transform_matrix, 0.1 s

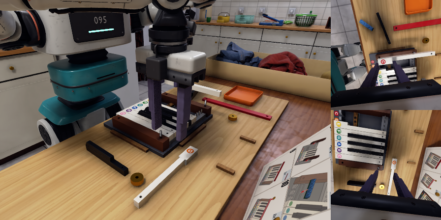R 541 -145 905, 0 0 -100, 100 -1 0, 56. L 384 65 920, 0 -1 -100, 100 -1 0, 49. Base. Camera 767 -443 1145, -55 70 -46, 79 62 0
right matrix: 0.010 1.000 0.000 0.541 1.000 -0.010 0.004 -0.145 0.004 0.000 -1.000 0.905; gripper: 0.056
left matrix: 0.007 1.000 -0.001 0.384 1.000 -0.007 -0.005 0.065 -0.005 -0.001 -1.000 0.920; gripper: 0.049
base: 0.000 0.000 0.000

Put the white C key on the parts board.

right matrix: 0.010 1.000 -0.006 0.499 1.000 -0.010 0.003 -0.107 0.003 -0.006 -1.000 0.911; gripper: 0.058
left matrix: 0.006 1.000 0.001 0.425 1.000 -0.006 -0.002 0.096 -0.002 0.001 -1.000 0.909; gripper: 0.043
